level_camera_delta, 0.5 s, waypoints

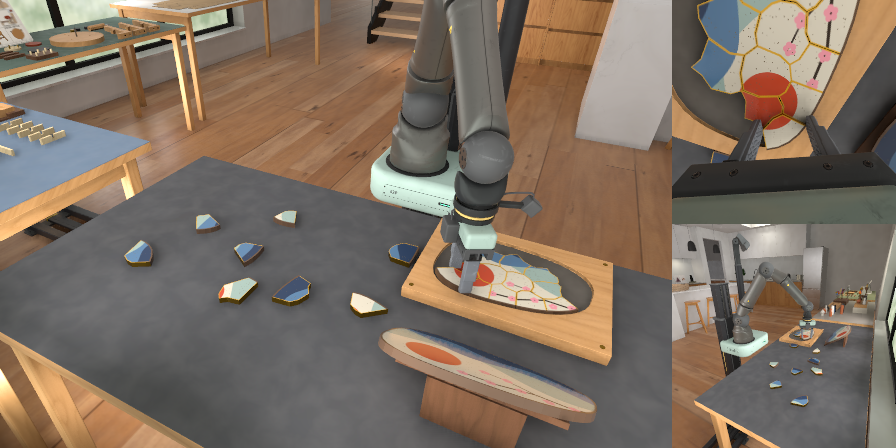R 226 518 620, 0 100 0, 3 0 -100, 56. Base. Camera 1339, 1 56 83, 100 -1 0

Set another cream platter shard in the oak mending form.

R500501500500500500515
